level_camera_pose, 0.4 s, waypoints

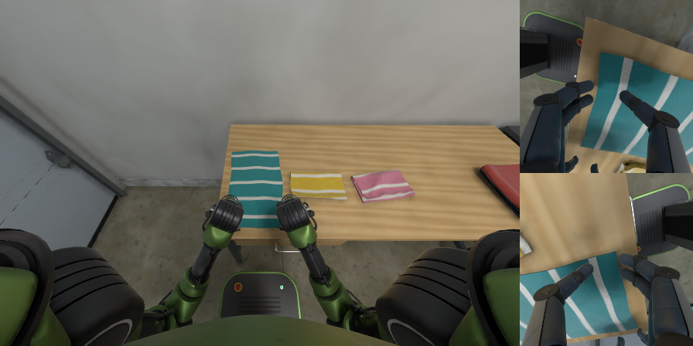R 106 679 253, 0 100 0, -19 0 -98, 36, tips 0 -27 146, 12 26 146, -12 26 146. L -100 679 251, 1 100 0, -19 0 98, 36, tips 0 28 146, 12 -26 147, -12 -26 147. Base. Head 0 54. Camera 1534, 0 81 58, 100 0 0
R526670313500600500481500402036t500500500i500500500m500500500 L475670313501600500481500598036t500500500i500500500m500500500 B500500500 E500500

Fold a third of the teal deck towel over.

R527670313500600500481500402036t500500499m500501500 L475670313500600500481500598036t500499499i500499499m500499499 B500539500 E499500
